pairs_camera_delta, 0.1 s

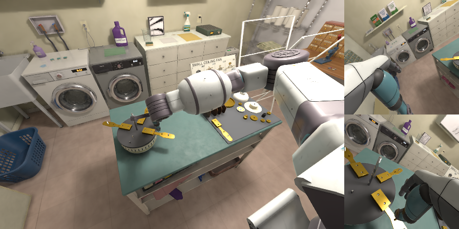R -77 50 700, 4 69 72, -15 -71 69, 41, tips 21 27 154, 30 89 155, 6 89 155. L -592 46 134, 0 69 72, 42 66 -62, 119, tips 21 14 152, 30 -130 154, 6 -130 154. Base. Head -25 46. Camera 687, 0 -69 -72

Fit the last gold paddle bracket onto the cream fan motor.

R: position x=+59 y=-7 z=+16 rotation rx=+0.0 ry=-11.5 rz=-11.2 grip=+1 thumb thumb_x=+0 thumb_y=+0 thumb_z=+0 index index_x=+0 index_y=+0 index_z=+0 middle middle_x=+0 middle_y=+0 middle_z=+0 | L: position x=+2 y=+0 z=+0 rotation rx=-0.1 ry=-0.1 rz=+0.1 | base forward=+0 left=+0 turn_left=+0.0 | head pan=+0.1 tilt=+0.0
